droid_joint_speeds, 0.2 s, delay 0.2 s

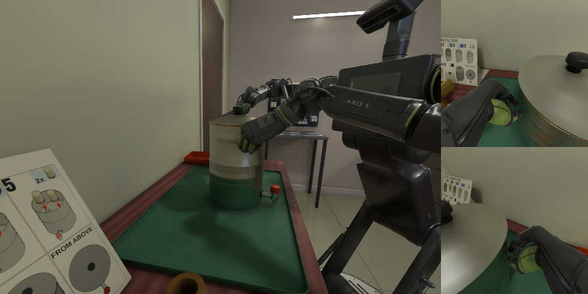R joints 105 73 -115 116 62 -34 85, 509 -249 216, 14 55 -82, 97 -25 0, 5, tips 15 37 124, 24 56 125, 6 57 125, -10 40 66, -22 39 59. L joints 68 31 -69 106 48 -61 84, 522 -27 221, -3 -58 -82, -100 4 0, 0, tips 14 -36 125, 16 -58 126, 6 -43 74, -10 -40 66, -21 -39 59. Torso joints 471. Base. Camera 766 503 359, -28 -93 -23, -96 28 1

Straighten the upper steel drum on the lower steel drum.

[0.01, -0.04, -0.02, -0.08, 0.14, 0.07, -0.22, 0.93, 0.000, 0.000, 0.000, 0.000, 0.000, 0.000, 0.000, 0.000, 0.000, 0.000, 0.000, 0.000, 0.000, 0.000, 0.000, -0.02, -0.01, 0.01, 0.04, -0.06, -0.07, 0.12, 1.00, 0.005, -0.005, -0.005, 0.000, 0.000, 0.000, 0.000, 0.000, 0.000, 0.000, 0.000, 0.000, 0.000, 0.000, 0.000, 0.000, 0.000, 0.000, 0.00]
